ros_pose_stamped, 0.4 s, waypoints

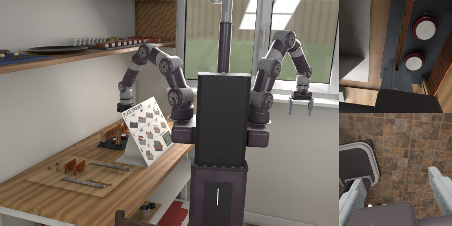R 304 -451 235, 0 0 -100, 0 -100 0, 94. L 316 510 123, 6 -2 -100, 29 96 0, 2. Base. Camera -1620 104 717, 96 8 -26, 9 -100 2
right_pose: {position: {x: 0.3036, y: -0.4508, z: 0.2354}, orientation: {x: -1.000, y: 0.000, z: 0.001, w: 0.000}}
right_gripper: {position: 0.0940}
left_pose: {position: {x: 0.3163, y: 0.5096, z: 0.1232}, orientation: {x: 0.147, y: 0.989, z: -0.005, w: 0.030}}
left_gripper: {position: 0.0022}
base: {forward: 0.0000, left: 0.0000, turn_left: 0.000}

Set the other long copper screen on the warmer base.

right_pose: {position: {x: 0.3036, y: -0.4510, z: 0.2353}, orientation: {x: -1.000, y: 0.000, z: 0.001, w: 0.000}}
left_pose: {position: {x: 0.3188, y: 0.5088, z: 0.1140}, orientation: {x: 0.147, y: 0.989, z: -0.001, w: 0.006}}
left_gripper: {position: 0.0000}
